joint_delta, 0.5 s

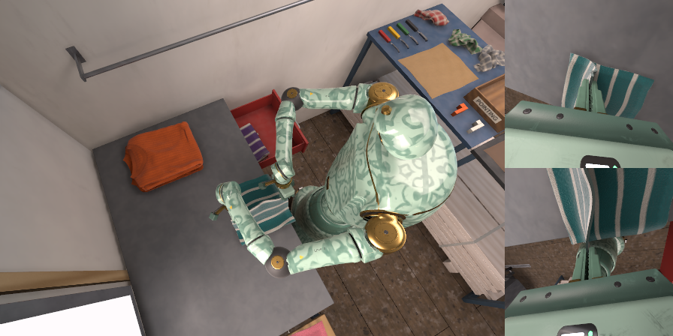R joints 85 6 -99 100 108 -83 83, 333 84 927, -14 20 -97, 57 -79 -24, 3. L joints 80 28 -86 78 116 -123 -51, 517 210 926, -12 23 -97, 58 -78 -26, 3. Torso joints 360. Base. Camera 424 394 1996, 5 -36 -93, -99 -17 1

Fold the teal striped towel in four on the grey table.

R477541471486460500456499 L452429529414384588436499 B500500500
